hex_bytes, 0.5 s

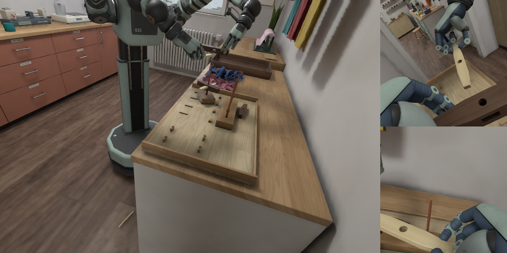R 49 193 729, 36 81 47, 79 0 -61, 5, tips 15 26 90, 16 50 92, 5 37 53, -8 36 47. L 168 175 850, -34 94 7, 25 2 97, 18, tips 13 -23 105, 20 -53 106, 6 -54 105, -9 -36 47. Base. Camera 1255, 7 57 82, 99 -12 0

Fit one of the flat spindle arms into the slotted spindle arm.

8D582B75B8E57F96CAFFF80080080080080080080080080080080080085A6F07847BC82A8DBF81800800800800800800800800800800800800800800800
